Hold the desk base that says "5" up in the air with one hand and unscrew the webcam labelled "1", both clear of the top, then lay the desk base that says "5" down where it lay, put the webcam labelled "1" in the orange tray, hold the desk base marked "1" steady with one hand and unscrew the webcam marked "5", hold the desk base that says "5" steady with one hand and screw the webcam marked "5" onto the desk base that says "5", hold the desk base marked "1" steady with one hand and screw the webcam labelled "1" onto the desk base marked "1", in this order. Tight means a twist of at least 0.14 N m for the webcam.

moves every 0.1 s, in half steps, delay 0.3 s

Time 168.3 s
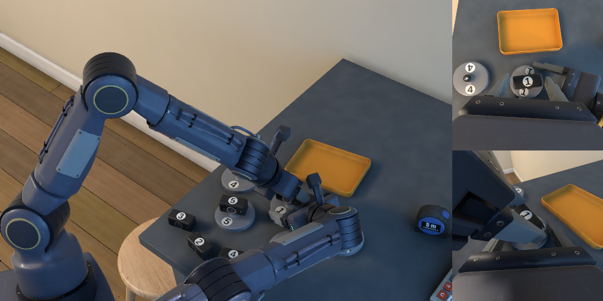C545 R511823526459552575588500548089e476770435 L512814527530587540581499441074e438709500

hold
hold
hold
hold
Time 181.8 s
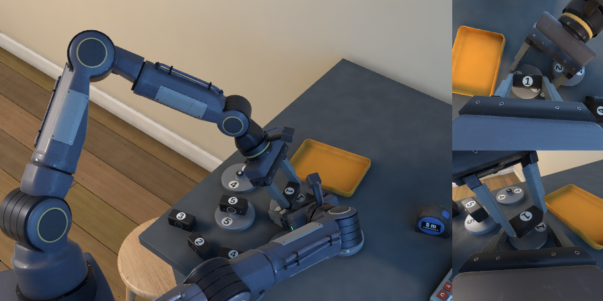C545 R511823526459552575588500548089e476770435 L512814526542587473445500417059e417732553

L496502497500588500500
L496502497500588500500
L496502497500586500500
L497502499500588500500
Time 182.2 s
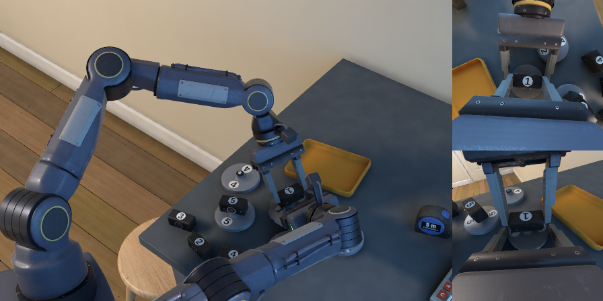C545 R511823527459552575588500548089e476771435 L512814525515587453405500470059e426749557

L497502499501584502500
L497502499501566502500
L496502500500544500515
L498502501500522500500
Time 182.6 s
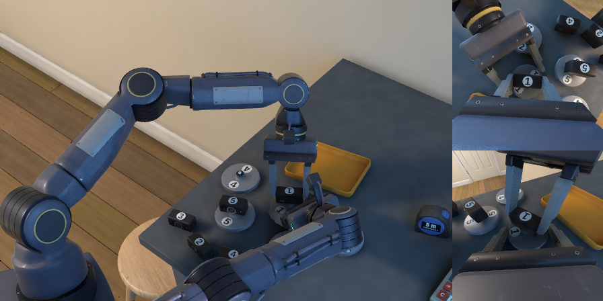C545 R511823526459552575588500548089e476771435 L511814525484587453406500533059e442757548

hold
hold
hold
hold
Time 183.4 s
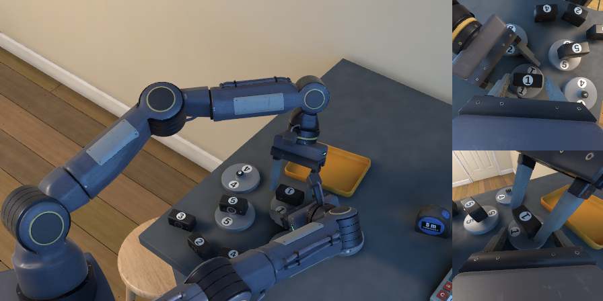C545 R511823526459552575588500548089e476770435 L511815525475586456413500549074e447759543

L503490496500410500500
L503492496499410498500
L502492499499412498500e429450524
L501494502500412500500e442442507
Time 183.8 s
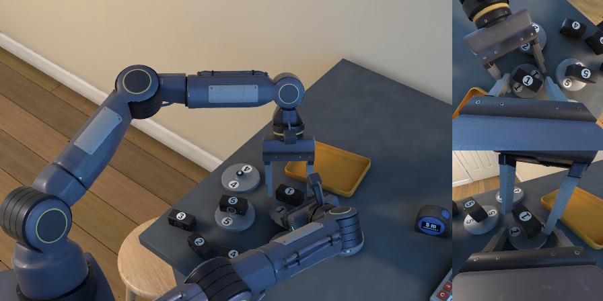C545 R511823526459552575588500548089e476770435 L512814525504587451400500492074e431752555

L501496502500410500500
L500498500500410500500
L500498500500414500500
L501496502502416499500
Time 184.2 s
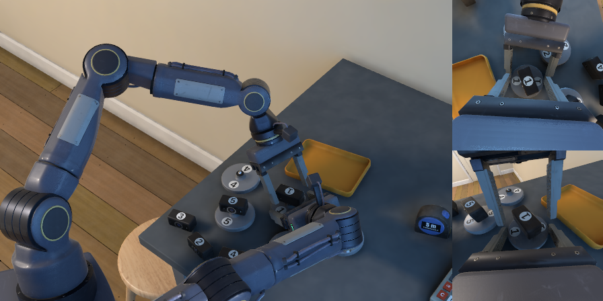C545 R511823526459552575588500548089e476770435 L512813526534587464427500432074e418739557

L501496502502418499500
L498498501499422498500
L498498501499424498500e538446405
L497500504500424500500
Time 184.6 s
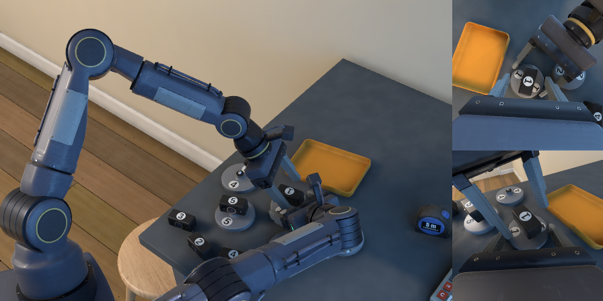C545 R511823526459552575588500548089e476770435 L513813526549587491481501402074e419719542

L497502504500422500500
L497502502500420500500
L497500502502416499500
L497502502503420501500
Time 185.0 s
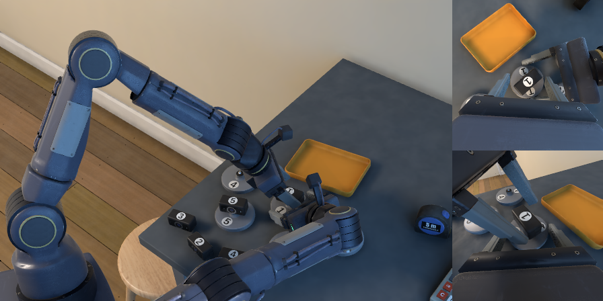C545 R511823526459552575588500548089e476770435 L513814527547587517536499407074e428710522

L496502500503434501500
L496502500500454500473
L497500499500480500500
hold
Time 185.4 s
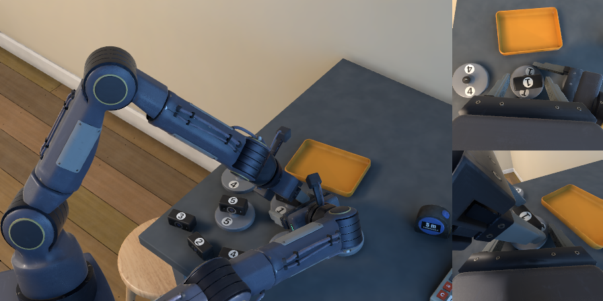C545 R511823526459552575588500548089e476770435 L512815527529587540581500441074e437710507

hold
L496498497500500500500
hold
hold
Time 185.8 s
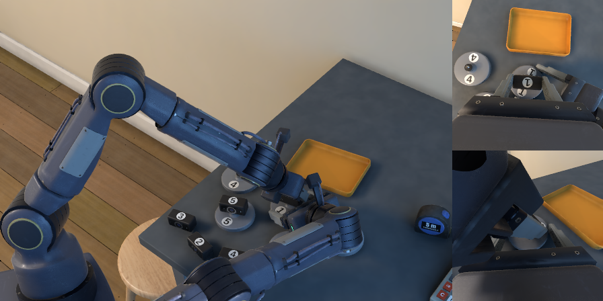C545 R511823526459552575588500548089e476770435 L512815528526587543585500448059e439711506

hold
L499500498500536500500e483494530
L500500496500574500500
L498500497500588500500
L498500497498588501500
L497502495498582501500
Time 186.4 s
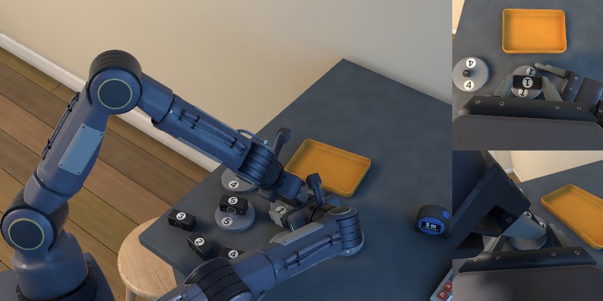C545 R511823526459552575588500548089e476770435 L513815527536586535569500428059e435709511

L497502495501578502500
L497502495501576502500
L497502495498574501500
L495502496501574502500
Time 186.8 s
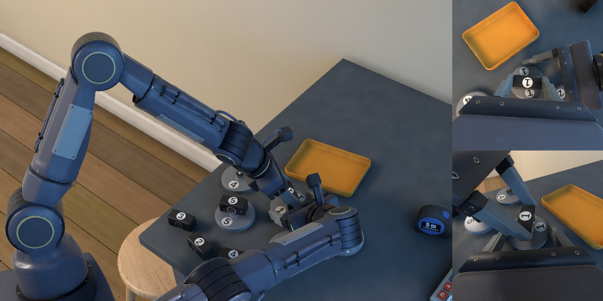C545 R511823526459552575588500548089e476770435 L513815526549587508515500401059e425712529

L497502495500582500500e476596596
L495502496498588501500
L496502497500588500500
L496502497500588500500
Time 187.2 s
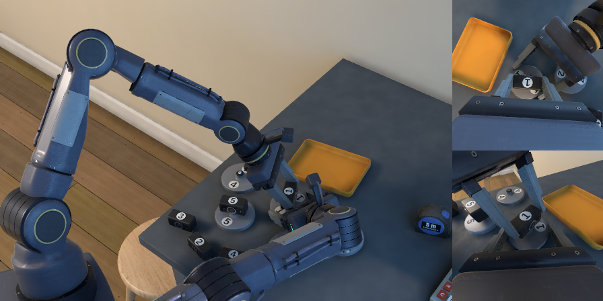C545 R511823526459552575588500548089e476770435 L513814526545587479458500409059e417728550

L496502497500588500500
L496502497500588500500
L496502497500590500500
L497500499500588500500
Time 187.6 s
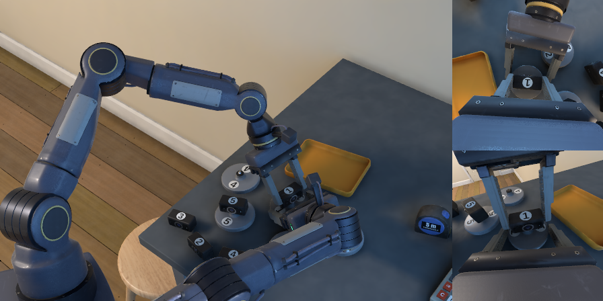C545 R511823527459552575588500548089e476771435 L512814525523587456412500453059e422746558

L496500500500588500500e585550452
L496500500500584500500
L497500502500568500500
L498500501500546500515
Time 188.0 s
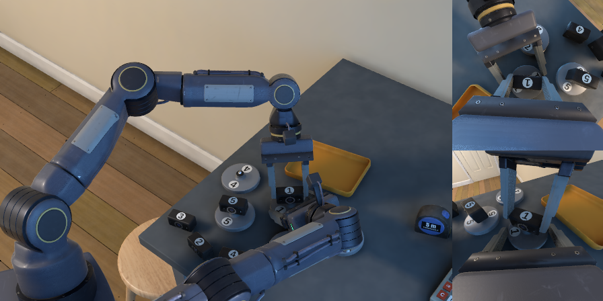C545 R511823527459552575588500548089e476771435 L511815525491587451402500518059e438756551

L498500501500522500500
hold
hold
hold
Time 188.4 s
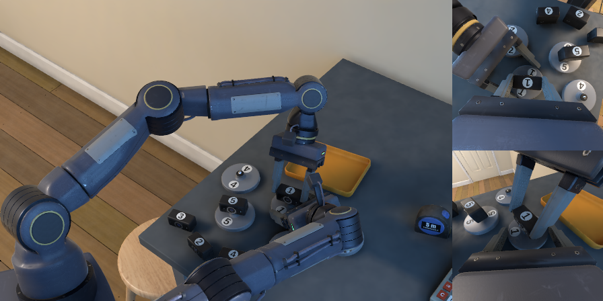C545 R512823526459552575588500548089e476771435 L511815525474586457414500551059e447760543

hold
L498496497500490500500
L499496498502456499500
L499494498502426499500
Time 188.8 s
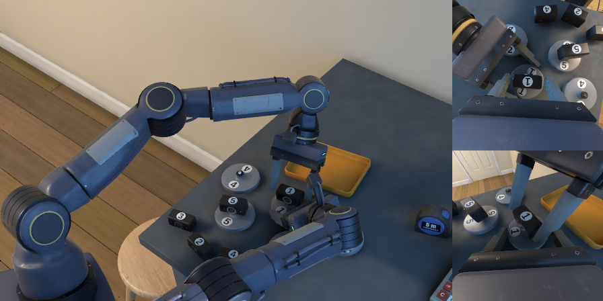C545 R512823526459552575588500548089e476770435 L511815525474586457414500551074e448760543

L499492498500414500500e423474559
L503492496500410500500e420468549
L503492498499412498500e424458536
L502492499499412498500e432448522
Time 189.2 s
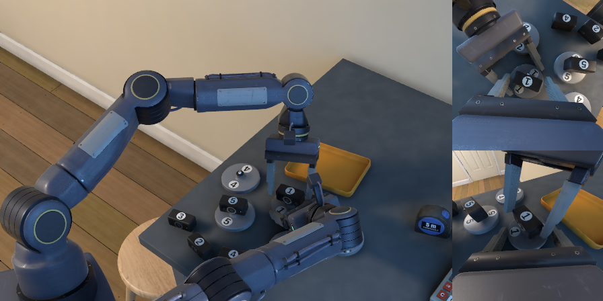C545 R511823526459552575588500548089e476770435 L511814525496587451400500508074e436755553

L502494499500412500500e442440507
L500496500500410500500
L501498502500412500500
L501496502500412500500
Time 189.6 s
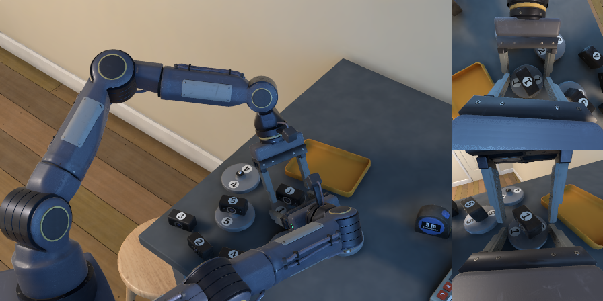C545 R511823526459552575588500548089e476770435 L512813525527587459417500445074e420744558

L501496502502416499500
L499498503502418499500
L498498501499422498500
L498498501499424498500
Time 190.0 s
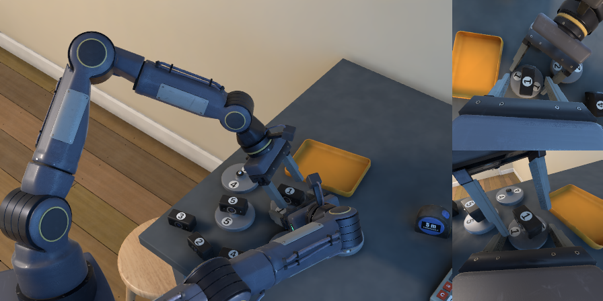C545 R511823526459552575588500548089e476770435 L513813526546587484466500406074e417725548

L497500504500424500500e545458404
L497500504500422500500
L497502504500420500500
L497502502502416499500
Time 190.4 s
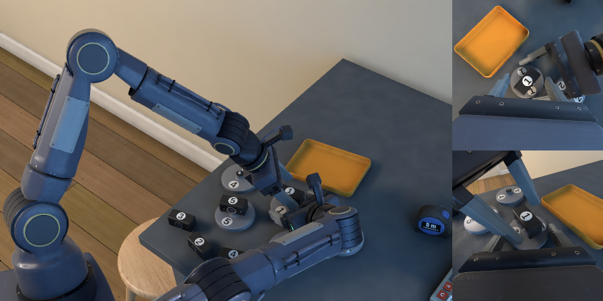C545 R511823526459552575588500548089e476770435 L513813527549587511522500402074e425711527

L497502502503420501500e551512444
L497502499502434499500
L497502499500454500473
L496500497500478500500
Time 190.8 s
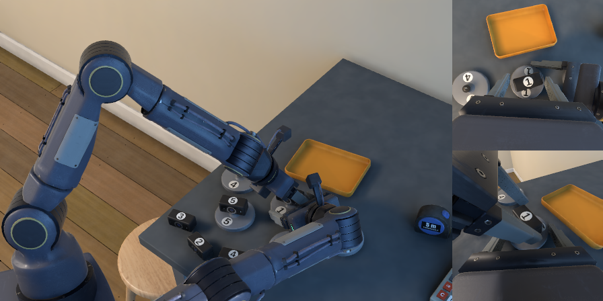C545 R511823526459552575588500548089e476770435 L512814527534587536573500432074e435710512

hold
hold
hold
hold
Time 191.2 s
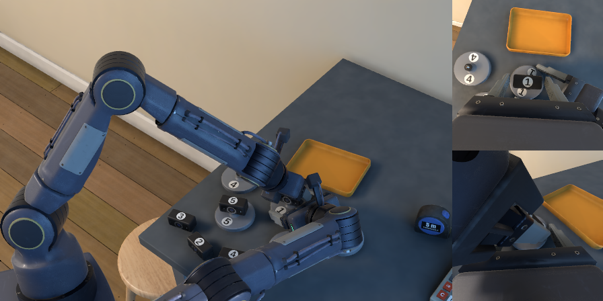C545 R511823526459552575588500548089e476770435 L512815528526587543586500449072e438712508

hold
hold
L499498498500538500500
L501500497500574500500
L499500498500586500500
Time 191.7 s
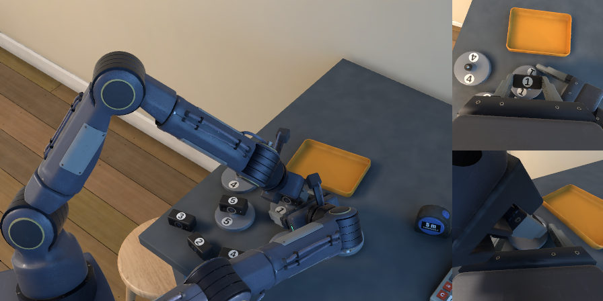C545 R511823526459552575588500548089e476770435 L512815528526587543586500449059e439712508

L498500497499588503500
L498502497499584503500
L496502497501576502500
L496502497501574502500
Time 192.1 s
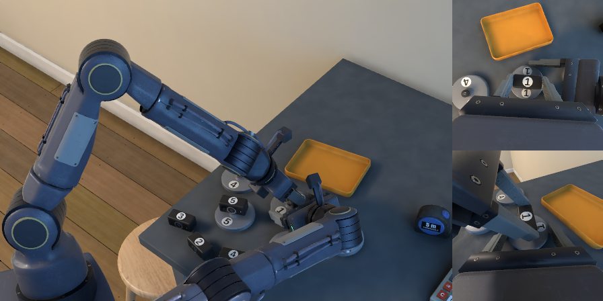C545 R511823526459552575588500548089e476770435 L513815527546587521542500409059e429710520

L496502497501574502500e460570609
L496502497501576502500
L496502497500582500500
L496502497500588500500
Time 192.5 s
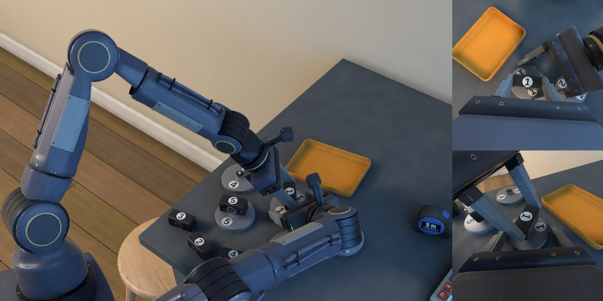C545 R511823526459552575588500548089e476770435 L513815526550587494487500401059e420719541

L496502497500590500500
L496502497500588500500
L496502497500588500500
L497502499500590500500
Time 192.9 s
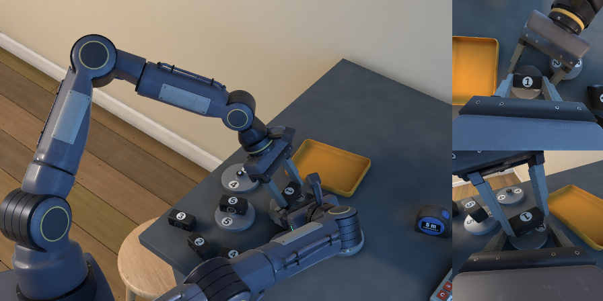C545 R511823527459552575588500548089e476770435 L512814526536587466431500427059e417739557

L497502499500590500500
L498502501500590500500
L497502502500590500500e586550449
L497502502500582500500
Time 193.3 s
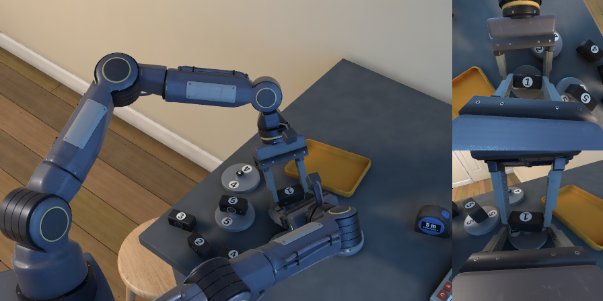C545 R511823527459552575588500548089e476771435 L512814525507587450401500485059e429752556

L497502502502566499500
L499502503502546499515
L499502503500522500500
hold
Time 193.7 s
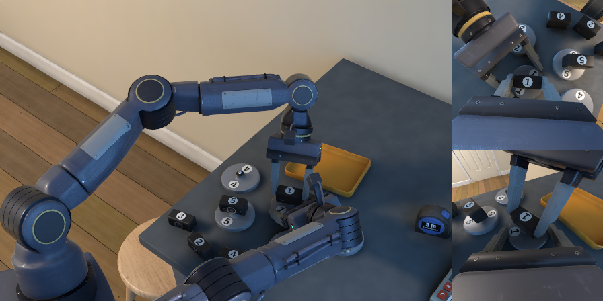C545 R511823527459552575588500548089e476771435 L511815525478586455410500543059e445760546

hold
hold
hold
L498496497502488499500
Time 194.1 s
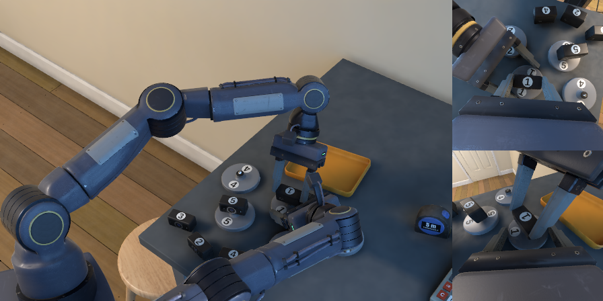C545 R512823526459552575588500548089e476770435 L511815526474586457414500552070e448761543

L500494496502456499500
L501492497500426500500
L501492497500412500500e420476561
L501492497500410500500
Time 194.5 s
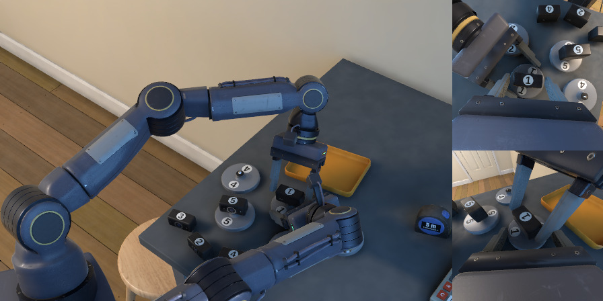C545 R512823526459552575588500548089e476770435 L512815525480587454408500540074e445759546

L501492497499412498500
L502492499499412498500
L502492499500412500500
L501496502500412500500
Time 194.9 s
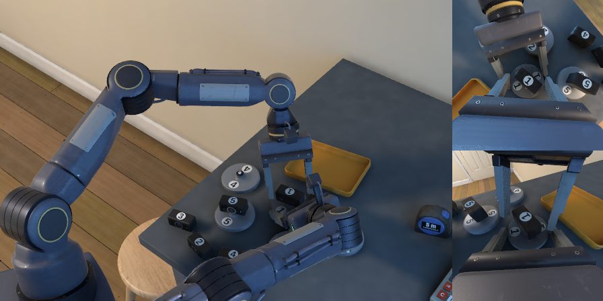C545 R511823526459552575588500548089e476770435 L512814525512587452403500475074e427751557

L501498502500412500500e470424475
L501498502502412499500
L500496500502416499500
L500496500500418500500
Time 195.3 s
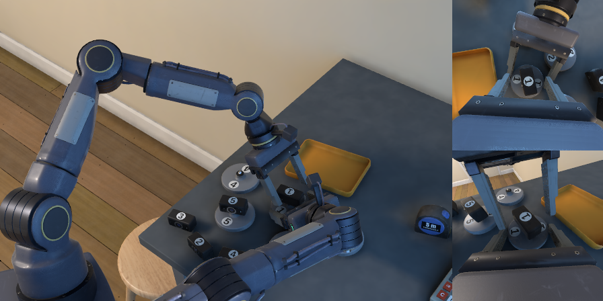C545 R511823526459552575588500548089e476770435 L513813526539587470439500421074e417735556

L498498501499422498500
L498498501499424498500e539442407
L497500504500424500500
L497500504500422500500
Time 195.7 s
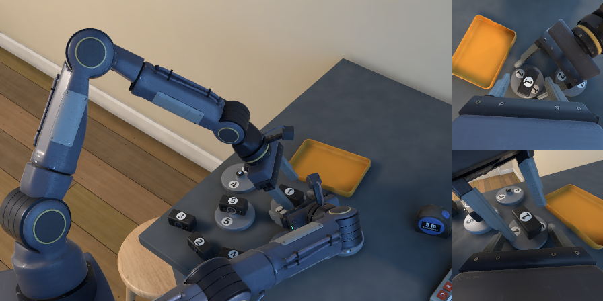C545 R511823526459552575588500548089e476770435 L513814526550587497495500400074e421717538

L497500504502420499500
L497502504502416499500e551502432
L496504500502420499500
L496504500501436502500
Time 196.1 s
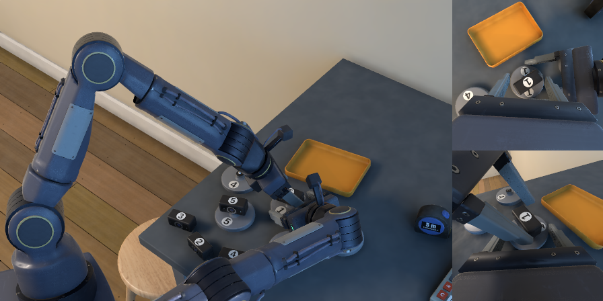C545 R511823526459552575588500548089e476770435 L513814527543587524550500413074e430710519

L496502497501456502473
L496500497500478500500
hold
hold
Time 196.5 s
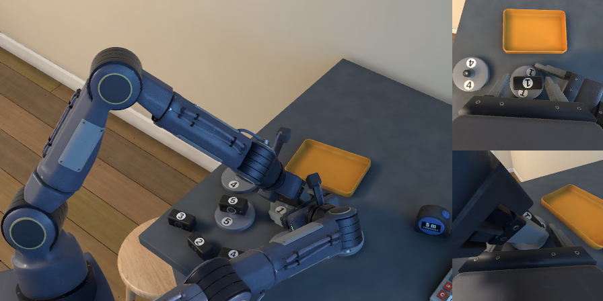C545 R511823526459552575588500548089e476770435 L512815528527587542584500446074e438712510

hold
hold
hold
hold
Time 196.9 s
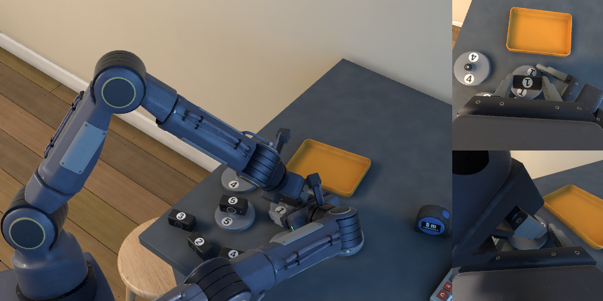C545 R511823526459552575588500548089e476770435 L512815528526587543586500449059e439712510

L501498497500536500500
L501498497500572500500
L500500496500586500500
L498500497500586500500
L498500497498582501500
L497502495499576503500
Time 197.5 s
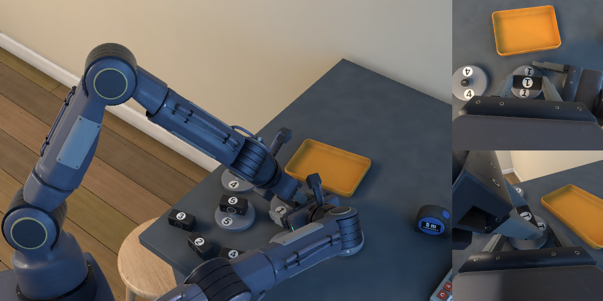C545 R511823526459552575588500548089e476770435 L513815527541587529557500418059e432710517

L497502495501572502500
L497502495501572502500e462566604
R498498497 L498502497501574502500
L496502497500580500500
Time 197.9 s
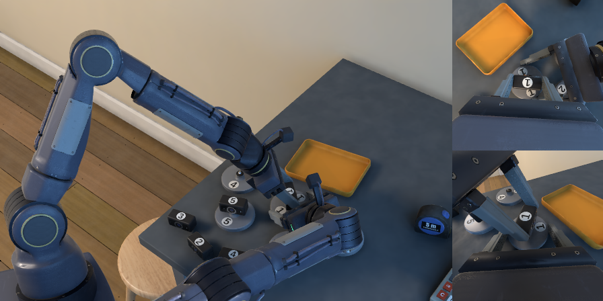C545 R511823526459552575588500548089e476770435 L513815526550587502503500400059e423715535

L495502496500584500500
L496502497500586500500
L496502497500586500500
L496502497500584500500
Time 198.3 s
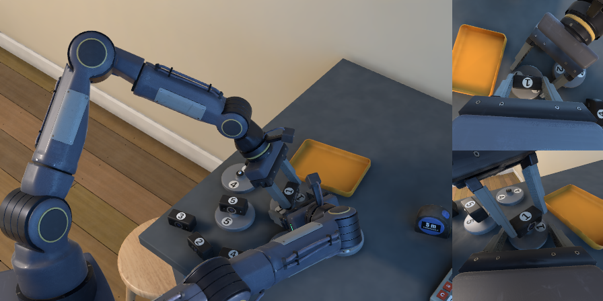C545 R511823526459552575588500548089e476770435 L513815526542587474447500415059e417733554

L496502497500586500500
L497502499500586500500
L497502499500586500500
L496502500500584500500e581548457
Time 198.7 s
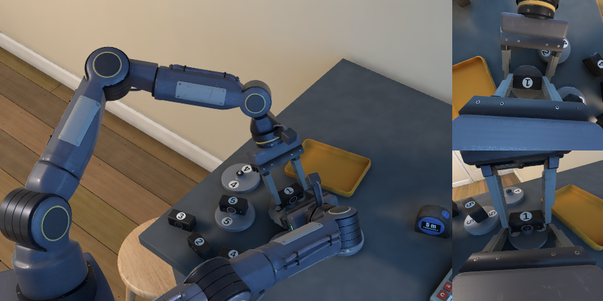C545 R511823527459552575588500548089e476771435 L512815525518587453407500464059e424749558

L497500502500578500500
L497500502500562500500
L498500501503546501500
L497500502503534501500
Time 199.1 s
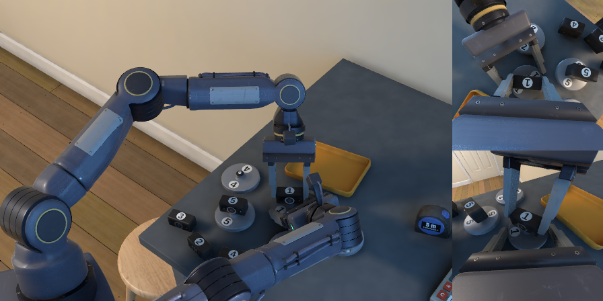C545 R511823527459552575588500548089e476771435 L511815525488586451403500525059e440758550

L498500501500522500500
L498500501500512500500
hold
hold
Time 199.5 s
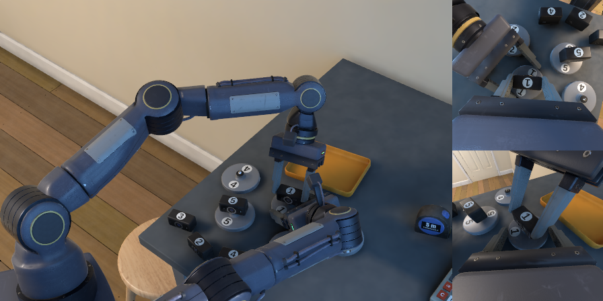C545 R512823527460552575588500547089e476770435 L511815525476586456413500549059e447760544

L498500501503510501500
L498500501503518501500
hold
L497500499500508500500
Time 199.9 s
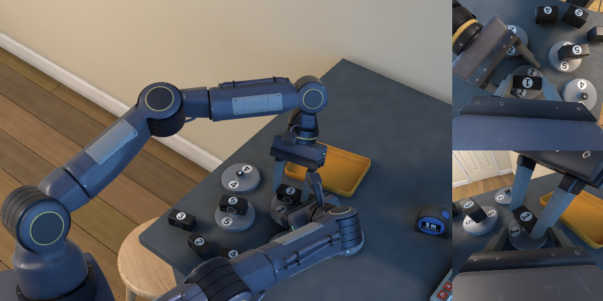C545 R512823527460552575588500547089e476770435 L511815525474586457415500553059e448760543

hold
hold
R492498493500494500515 L497500499503504501513
hold
